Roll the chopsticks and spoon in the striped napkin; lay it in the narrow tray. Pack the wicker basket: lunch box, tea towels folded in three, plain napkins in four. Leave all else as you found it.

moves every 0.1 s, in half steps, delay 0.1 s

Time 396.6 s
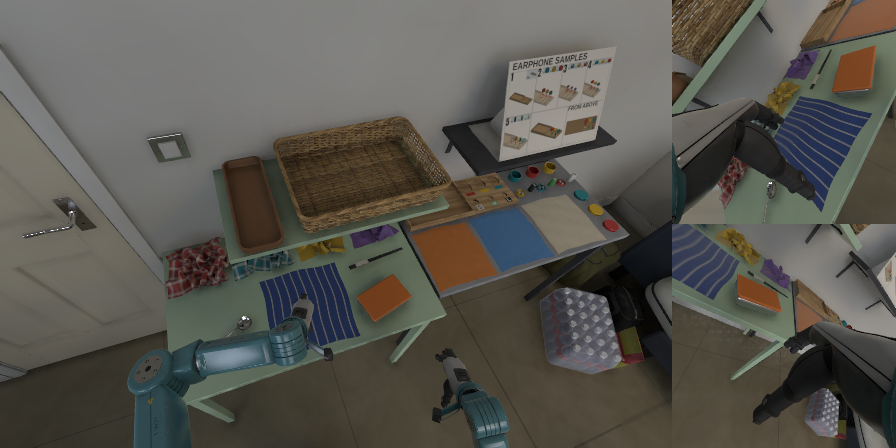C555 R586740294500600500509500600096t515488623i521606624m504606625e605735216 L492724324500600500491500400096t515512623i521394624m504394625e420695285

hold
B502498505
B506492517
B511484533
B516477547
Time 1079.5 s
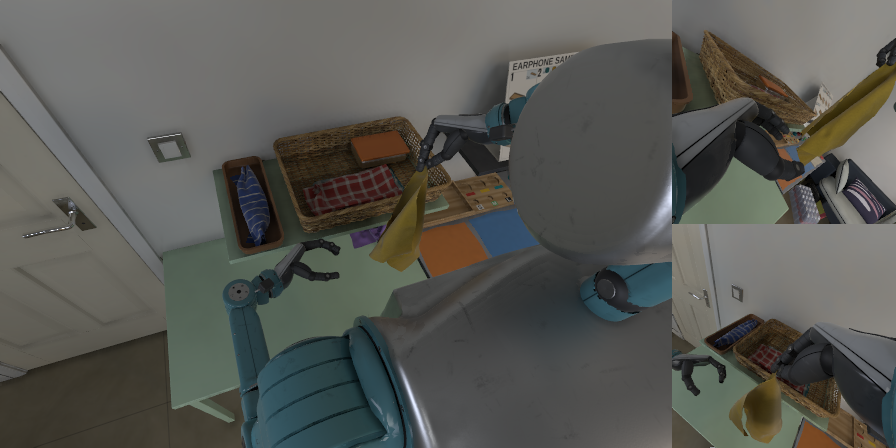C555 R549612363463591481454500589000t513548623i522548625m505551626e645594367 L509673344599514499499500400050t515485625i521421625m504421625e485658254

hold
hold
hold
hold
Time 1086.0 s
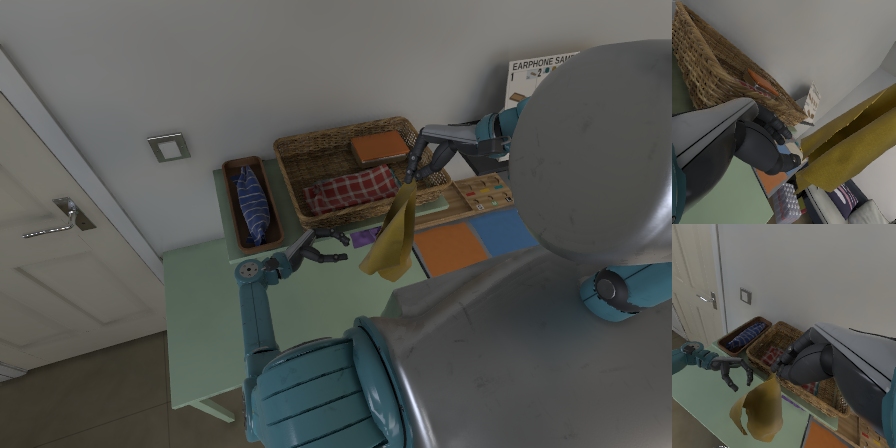C555 R541610353463591481454500589000t513548623i522548625m505551626e632592372 L515673353599503488488500401027t515474625i521432626m504431626e483657269

hold
hold
hold
hold
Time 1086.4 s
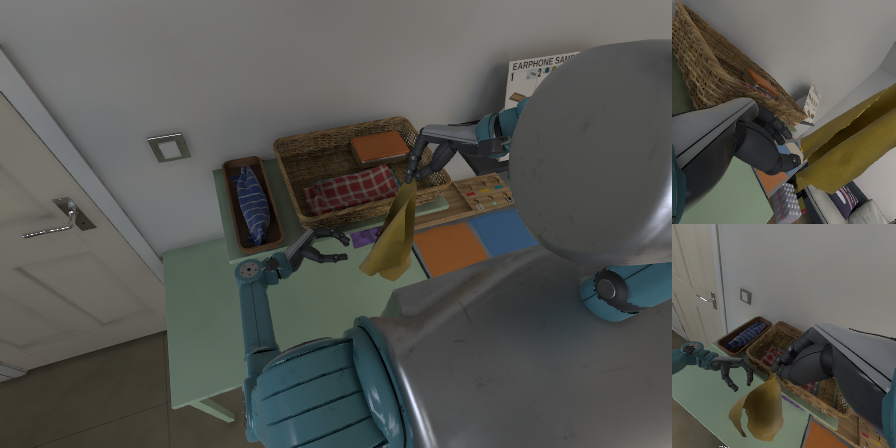C555 R541610353463591481454500589000t513548623i522548625m505551626e632592372 L515673353599503488488500401027t515474625i521432626m504431626e483657269

hold
hold
hold
hold
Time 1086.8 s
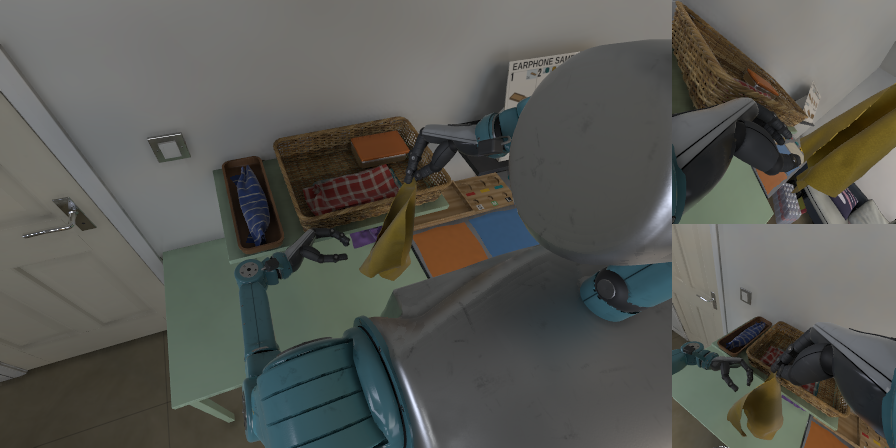C555 R541610353463591481454500589000t513548623i522548625m505551626e632592372 L515673353599503488488500401027t515474625i521432626m504431626e483657269

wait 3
L504498498500498500500i500501500m500501500
L510498494500496498500t500499500m500502500e500502482
L514500490500494498500
L516500488500492498500t500498500i500501500
L518498488500490496500i500501500
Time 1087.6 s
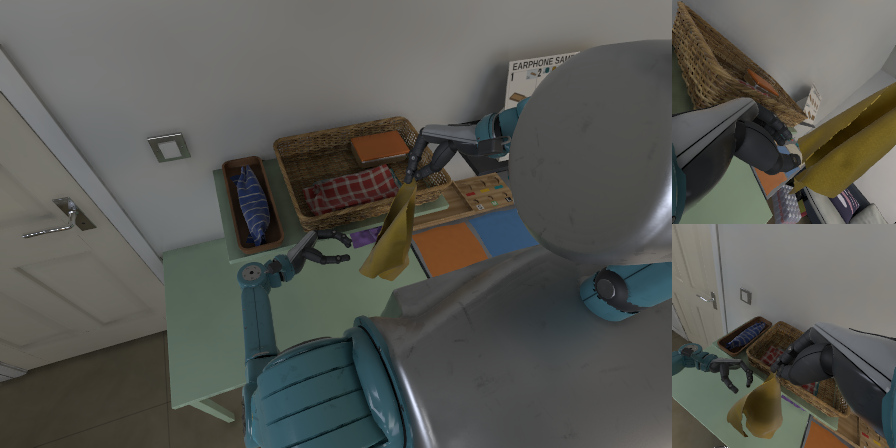C555 R541610353463591481454500589000t513548623i522548625m505551626e632593372 L516673352600503491491500400026t515474625i521433626m504433626e483657266

L520498488500490496500m500501500e511502468
L518500492500490496500i500501500e505500470
L516500494500492498500t500499500e503500476
L516500498500492500500i500501500m500501500
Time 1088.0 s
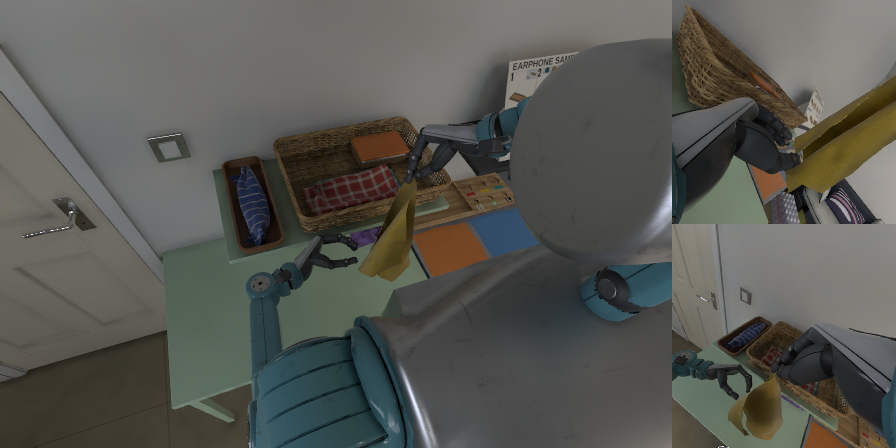C555 R541610353463591481454500589000t513548623i522548625m505551626e632592372 L520672350600500498498500400023t515472625i521434626m504434626e486658259

L516498500500494500500t500498500i500501500
L518500502500494500500t500499500
L518500504500496500500i500501500m500501500e502500494
L516500504500496500500e494498494
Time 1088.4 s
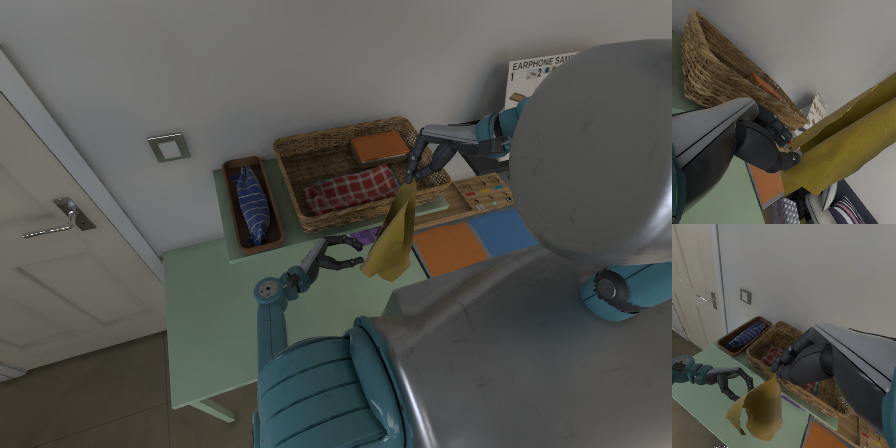C555 R541610353463591481454500589000t513548623i522548625m505551626e632592372 L524672350600500503503500400021t515471625i521435626m504435626e488658256

L514500504500496500500e496498494
L514500504500496500500e498500496
L516500504500496500500e500500496
L516500506500496500500e504500498
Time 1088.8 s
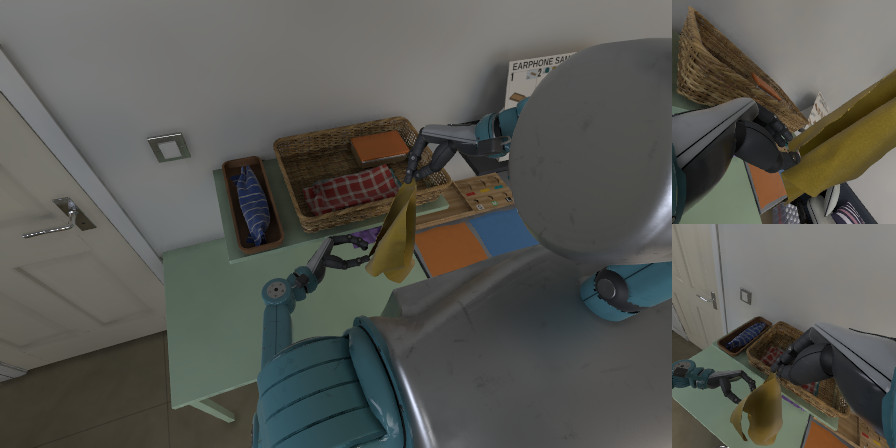C555 R541610353464591481454500589000t513548623i522548625m505551626e632592372 L527672351600500506506500400020t515471625i521436626m504436626e487658255

L514500506500496500500
L512502504
L508502502500498500500
L504500500
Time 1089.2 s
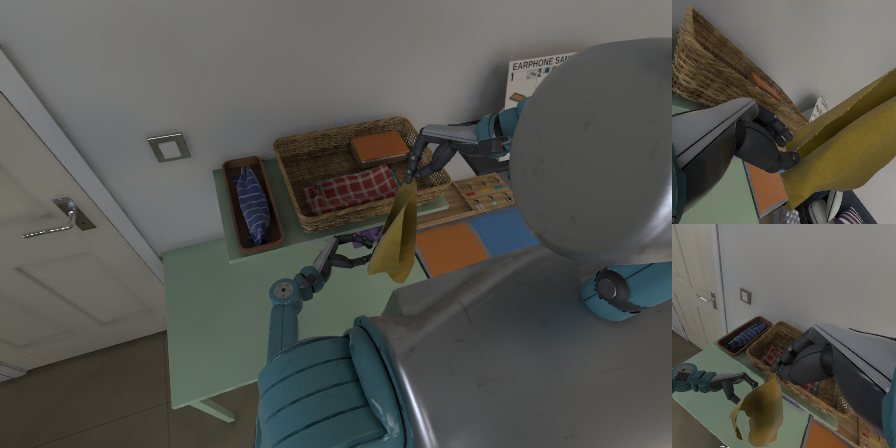C555 R541610353463591481454500589000t513548623i522548625m505551626e632592372 L530672352600500508508500400020t515471625i521436626m504436626e489658255

hold
L500500500
hold
hold
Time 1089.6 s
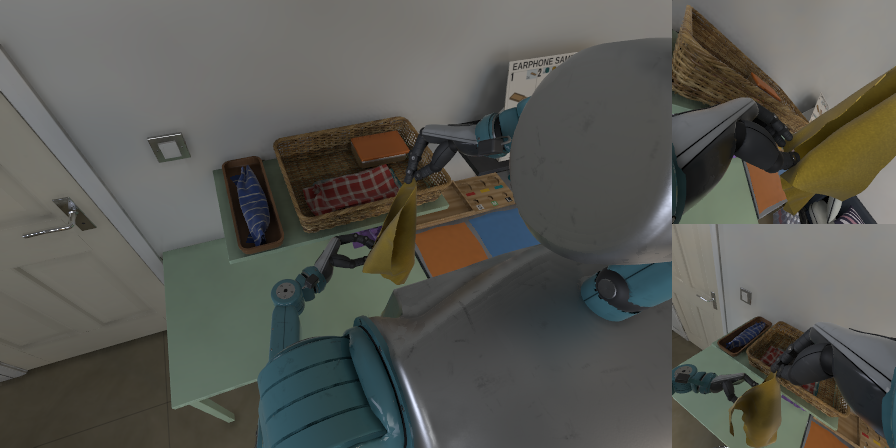C555 R541610353464591481454500589000t513548623i522548625m505551626e632592372 L531672352600500509509500400020t515471625i521436626m504436626e489658254

hold
hold
hold
hold
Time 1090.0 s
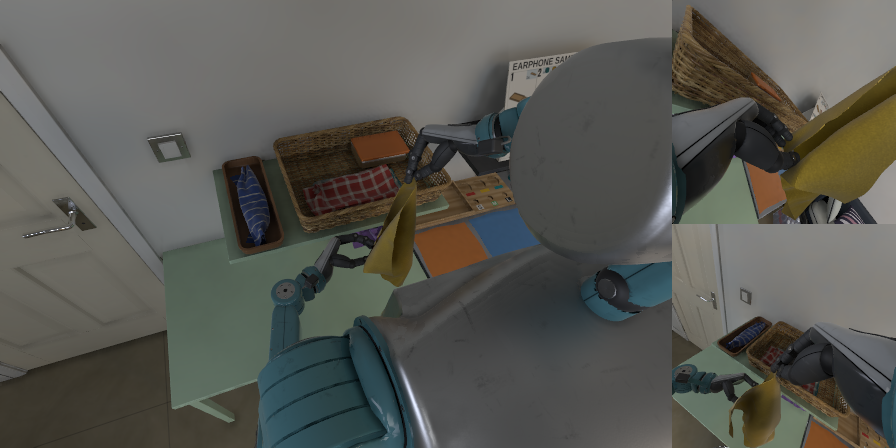C555 R541610353463591481454500589000t513548623i522548625m505551626e632592372 L531672352600500509509500400020t515471625i521436626m504436626e489658254

hold
hold
hold
hold
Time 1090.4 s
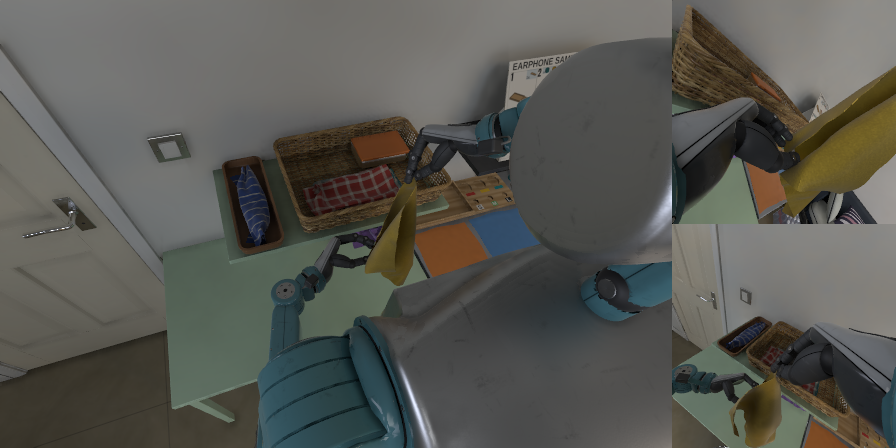C555 R541610353463591481454500589000t513548623i522548625m505551626e632592372 L531672352600500509509500400020t515471625i521436626m504436626e489658254

hold
hold
hold
hold
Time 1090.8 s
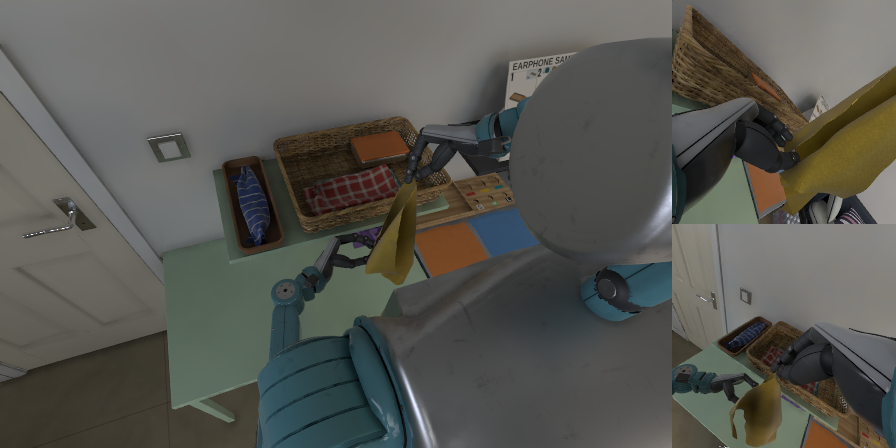C555 R541610353463591481454500589000t513548623i522548625m505551626e632592372 L531672352600500509509500400020t515471625i521436626m504436626e489658254

L502500500500498500500t500498500i500501500m500501500
L504500498500496500500t500497500i500503500m500503500e494500492
L504500498500496500500t500495499i500503499m500502499
L502500498500494500500t500497500i500503500m500503500
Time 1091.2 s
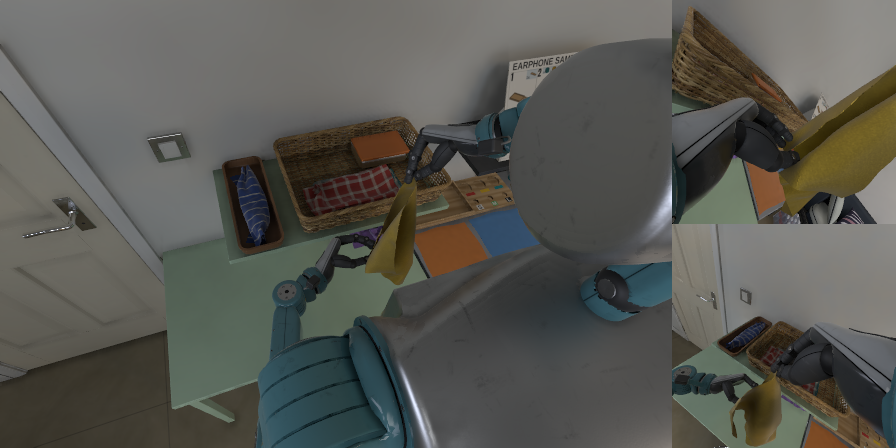C555 R541610353463591481454500589000t513548623i522548625m505551626e632592372 L531672352599500510510500401016t516469625i521437626m504437626e489658254

Lt500497499i500502499m500501499
L502500498500496500500t500492498i500505499m500503499
Lt499498500i500503500m500503500
L502500500500496500500t500494498i500503499m500502499
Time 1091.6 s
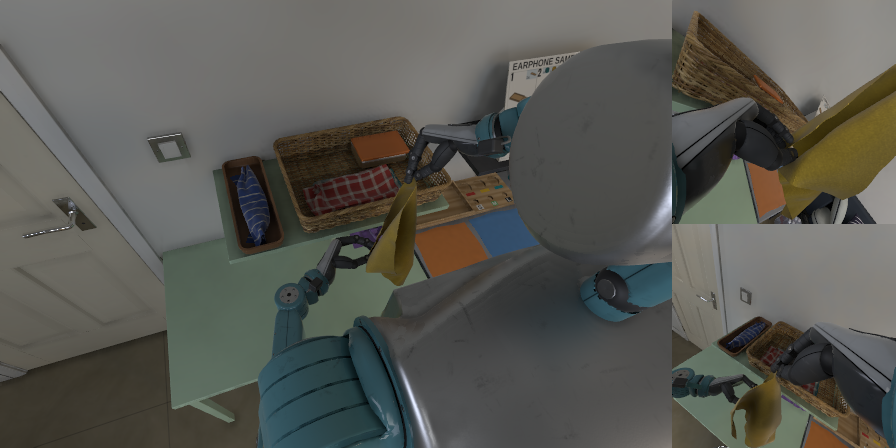C555 R541610353463591481454500589000t513548623i522548625m505551626e632592372 L531672352599500514514500401007t516463623i521442624m504440624e490658252

L500500500t500502501i500499501m500500501
Lt500499501i500503501m500504501
L500500500500498500500i500502501m500503501
Lt500497501i500505500m500505500
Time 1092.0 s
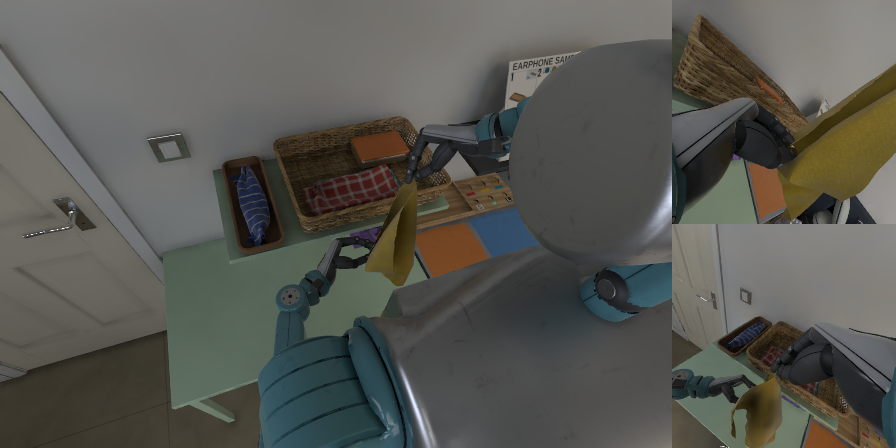C555 R541610353463591481454500589000t513548623i522548625m505551626e632592372 L531672352599500515515500401004t515462624i521443626m504443626e490658251

Lt500496500i500506500m500506500
Lt500495500i500506500
Lt500494500i500507499m500506500
Lm500505499
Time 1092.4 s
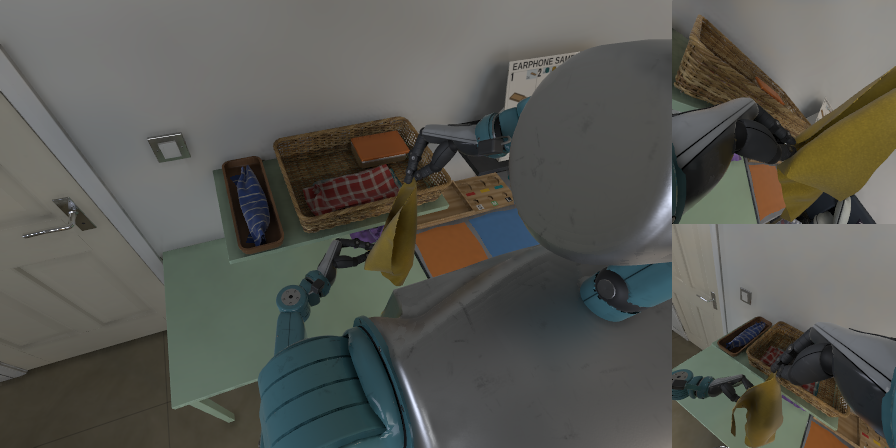C555 R541610353463591481454500589000t513548623i522548625m505551626e632592372 L531672352599500516516500401000t515460625i521447626m504449626e491658251

Lt500493499m500502499
Lt501484494i498511496m500506497
Lt502472489i497518492m501510495
Lt503468486i497521490m501512494
hold
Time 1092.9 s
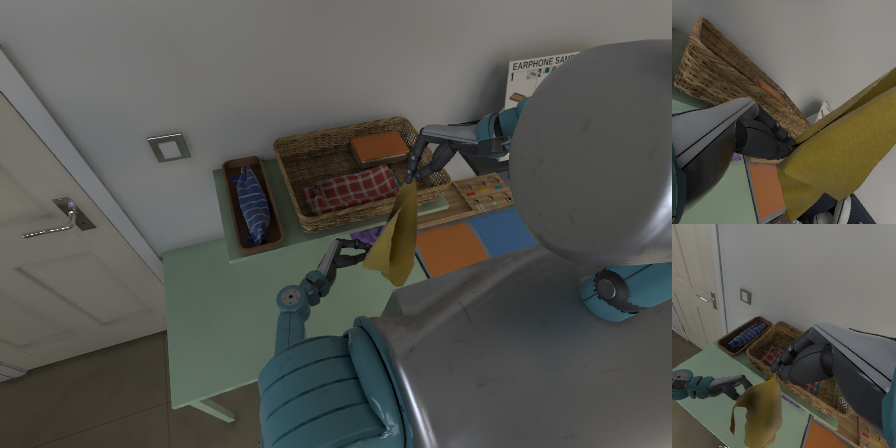C555 R541610353463591481454500589000t513548623i522548625m505551626e632592372 L532672352599500516516500401000t515459626i521450626m504451626e491658251

hold
hold
hold
hold
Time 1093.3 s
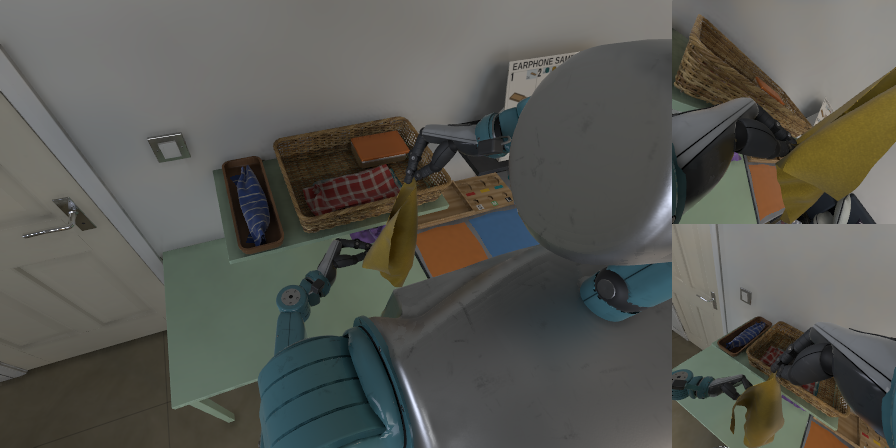C555 R541610353463591481454500589000t513548623i522548625m505551626e632592372 L532672352599500516516500401000t516459626i522449626m507451626e491658251

hold
hold
hold
hold
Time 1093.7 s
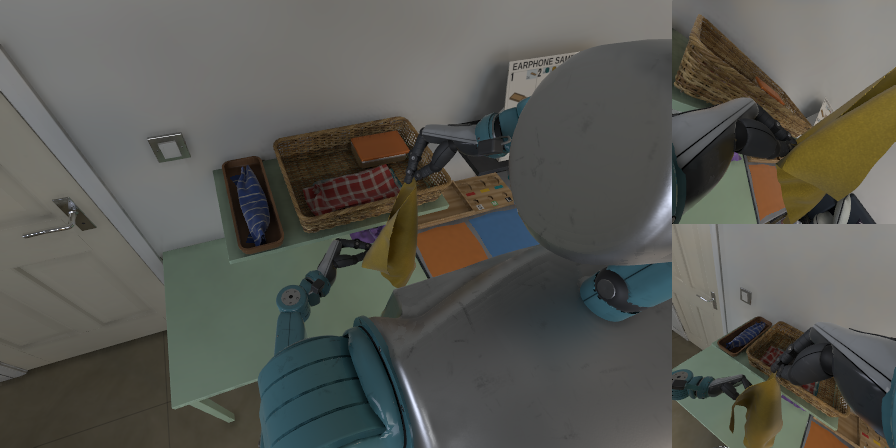C555 R541610353463591481454500589000t513548623i522548625m505551626e632592372 L532672352599500516516500401000t516459626i522449626m507451626e491658251

hold
hold
hold
hold
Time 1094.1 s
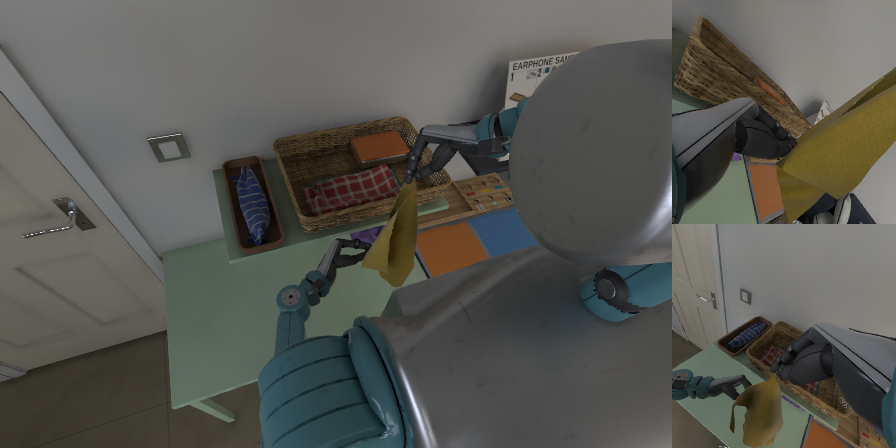C555 R541610353463591481454500589000t513548623i522548625m505551626e632592372 L532672352599500516516500401000t516459626i522449626m507451626e491658251

hold
hold
hold
hold
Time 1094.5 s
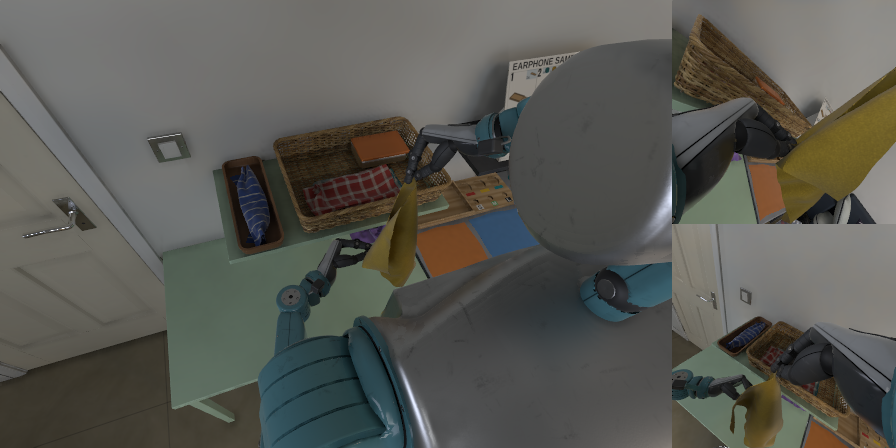C555 R541610353463591481454500589000t513548623i522548625m505551626e632592372 L531672352599500516516500401000t516459626i522449626m507451626e491658251

hold
R502506502506490502500 L496502496498500504500
R504512502512478504500 L492504494498500510500
R506516502514472506500 L490506494498498512500
R506518502514470506500 L490504494498498512500
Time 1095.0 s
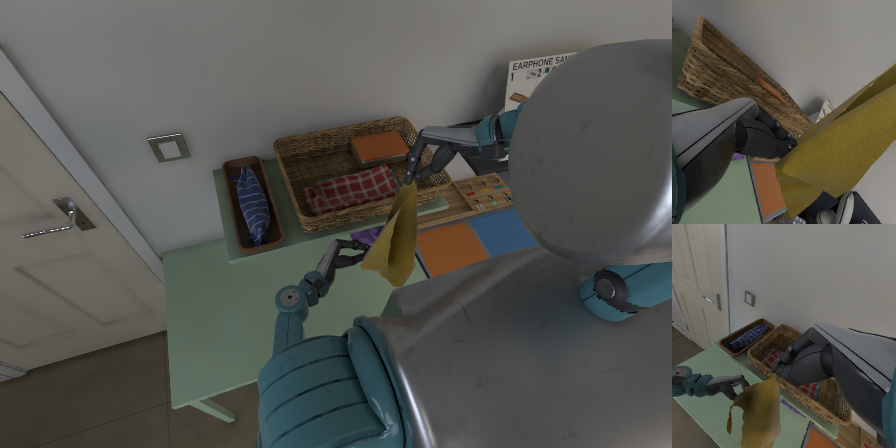C555 R542611354464591482447496585000t513548623i522548625m505551626e635594371 L531673351599504516516500401000t516459626i522449626m507451626e489658250

R506518504514470506500 L490506494498498512500
R506518504514472506500 L488506494498498512500
R508520504512472508500 L488506494498500512500
R508520504512472508500 L488504494498500510500
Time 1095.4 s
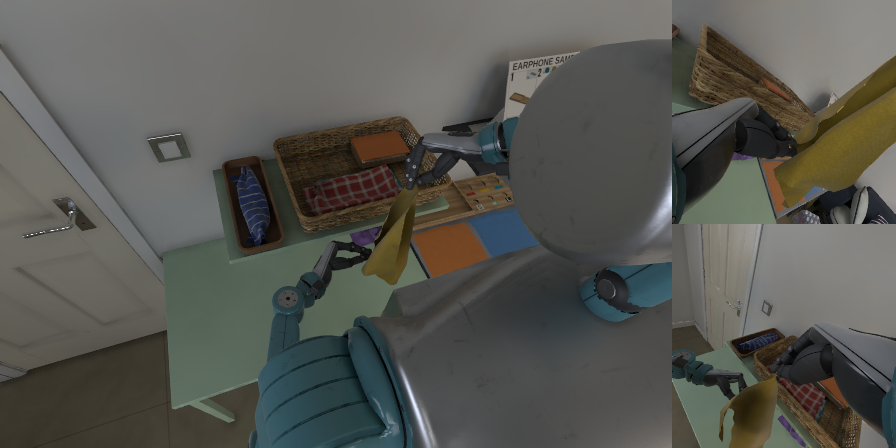C555 R543615354464592484431485571000t513548622i522547625m505552626e644599367 L528675350598513518518500402000t516459626i522450626m507451626e486657248

R508520504514472506500t505520490 L490506494498498510500
R508520504514472506500 L488506492496498512500
R510520502512472506500 L488506492496498512500
R510522502512470506500 L488508494498500512500
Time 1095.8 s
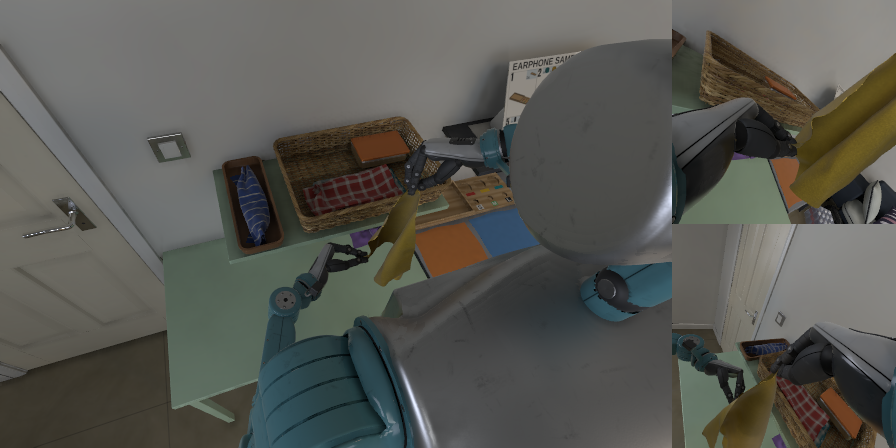C555 R545619355463592486419475553000t513549622i522547625m505552626e652601362 L526676349596521518518500402000t516459626i522450626m507452626e482656246

R510522504514470506500i497484492e530496481 L488508494498500512500
R510522504514472506500e526490485 L486506494498498512500
R512524502512472506500e522494485 L486506492496498514500
R514524502512470506500m500488494 L486506492496498516500
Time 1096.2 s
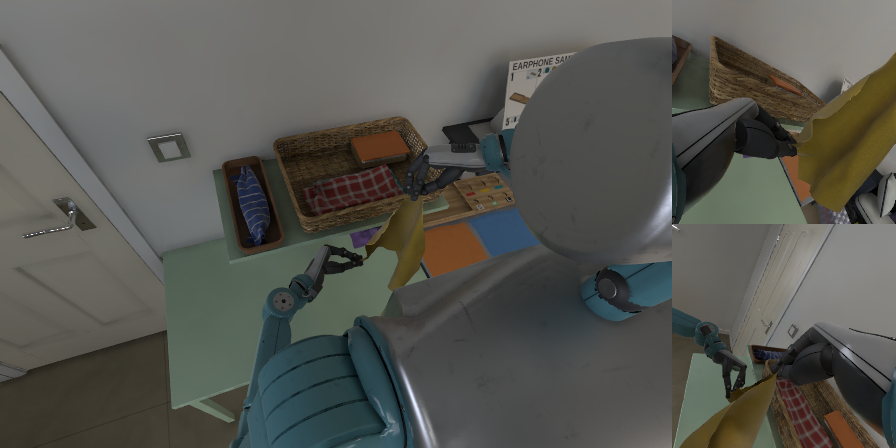C555 R547624356462591486411468532000t512549622i521547624m505552626e659601358 L523678348594530518519500402000t516459626i522450626m507452626e479654244

R516526504512470504500 L484504490496498518500
R516530504512472504500 L484504490496496516500
R518532502512472504500 L484502488496496516500
R518534500512470504500 L484500486496496518500e482488486
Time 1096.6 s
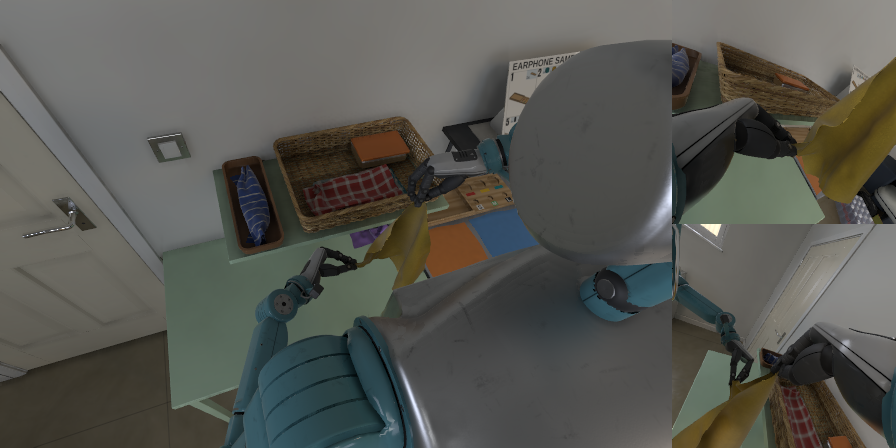C555 R550630356462591486408463510000t511549622i521546624m503552626e662601356 L519679346589542519521499402000t516459626i522450626m507452626e475652241

R520536502512470504500 L482500486494498518500
R520536502514470504500 L482500488494498516500
R518538500514470504500 L484498488496496516500
R518538498512470504500 L488496486496496516500
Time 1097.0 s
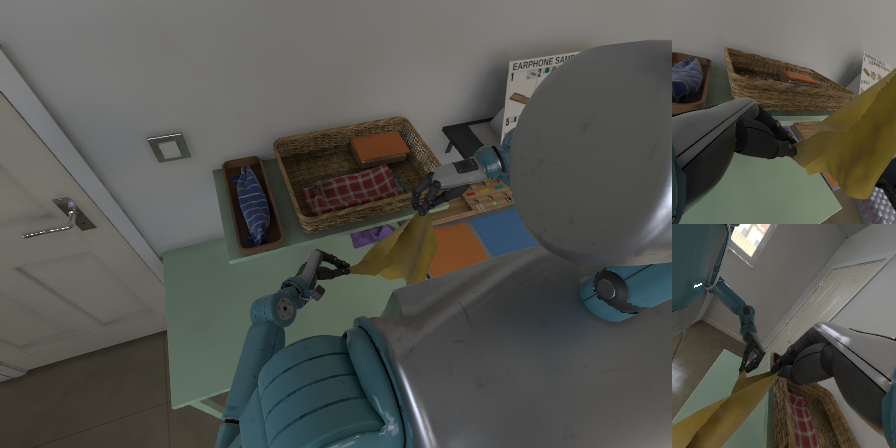C555 R554637356462591486409460486000t511549622i521546624m503552626e664604353 L515680343582553519524499403000t516459626i522450626m507452626e472650238

R516538498512470504500 L490496486496498516500
R516538498512472506500 L488498488496498518500
R512538500514472506500 L490498488496496518500
R512538496512470504500 L492498488494496516500
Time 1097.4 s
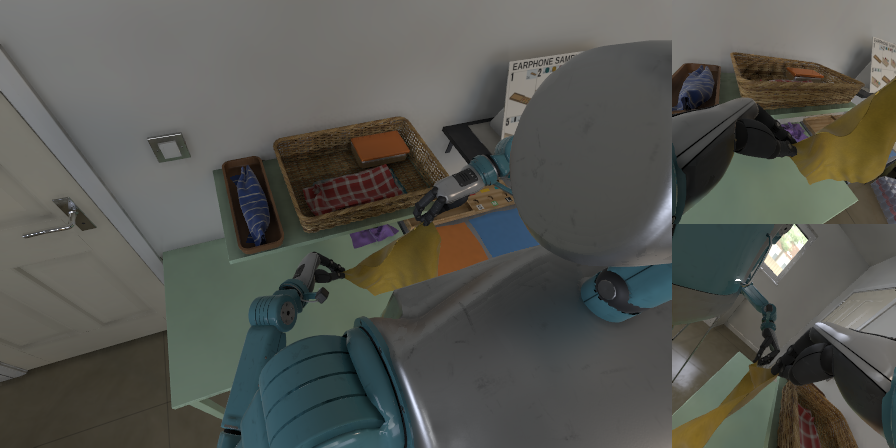C555 R558645356461591486416459464000t510550621i520542623m503553627e663608352 L512680340575564520526500403000t516459626i522450626m507452626e473650235

R512536496512472504500 L494500490494498516500
R512534496512476504500 L494500490496498516500
R512536496510478504500 L496498490496498514500
R510536496510478506500 L496498488494498514500
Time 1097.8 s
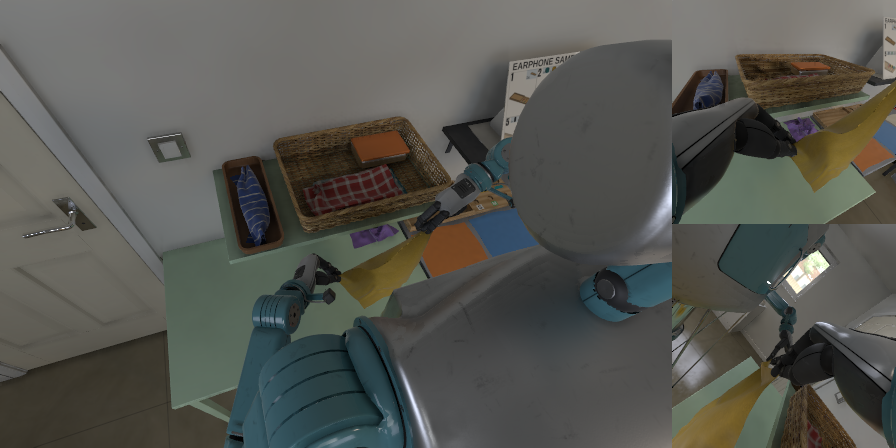C555 R560653355461591486427460445000t510550621i520541622m503554627e661613352 L510680338566573520529500404000t516459626i522450626m507452626e476650233

R510538496510478506500 L496498488494498514500
R510538494510476504500e488510502 L498498488496498514500
R510538492510476504500e486510504 L498498488496500514500
R510536492510478504500e488512502 L498498488494500514500
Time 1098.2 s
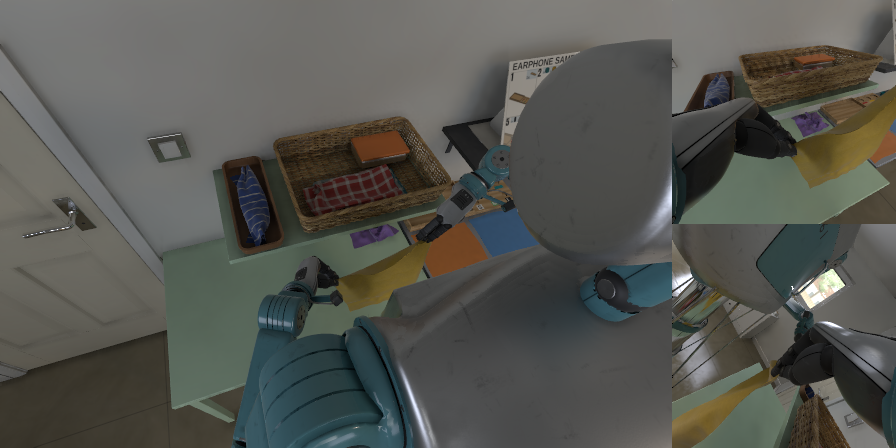C555 R562661354459590486439462430000t510550621i520541622m503554627e658616352 L509680335558580518530500405000t516459626i522450626m507452626e478650232

R510538492508478504500e488516500 L500498488494498514500
R510538492510476506500e486516500 L500496490496498514500
R510540492510476506500e486516500 L500496488496498514500
R508540492510478504500e484516500 L502496488494498514500
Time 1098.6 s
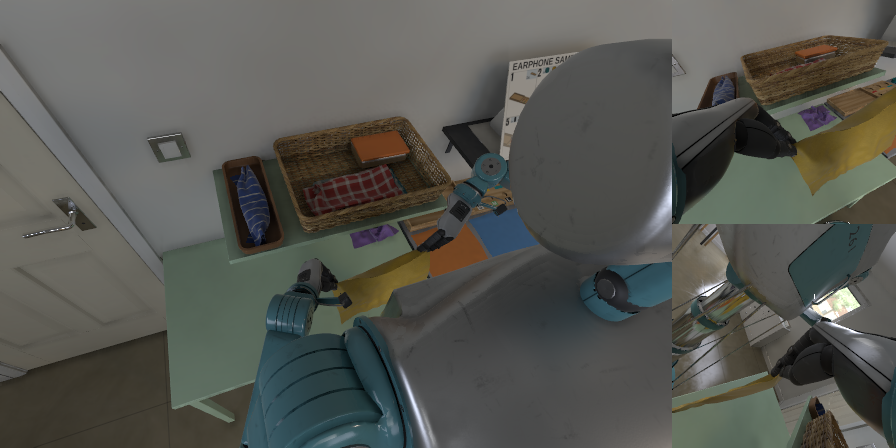C555 R564669352458590486454465419000t510550621i520541622m503554627e655619352 L508679333549586516531500405000t515459626i522450626m506452625e481651231

R508540490510478504500e484514500 L504496488494498514500
R506538490510478506500e484512502 L502496490496498512500
R504524494506486504500e490508502 L502496494498500508500
L500498498498500504500
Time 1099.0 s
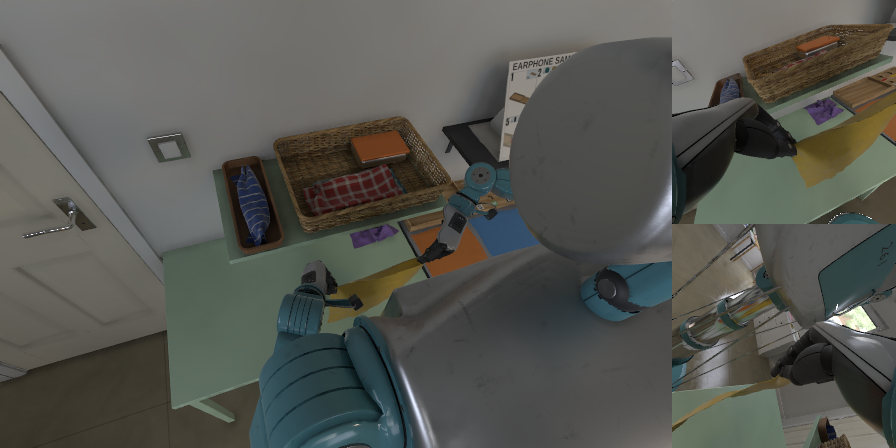C555 R566678350457589485469470410000t510550621i520540622m503554627e652622352 L508679330540591514533500406000t515459626i522450626m506452625e484651230

L500500500
hold
hold
hold
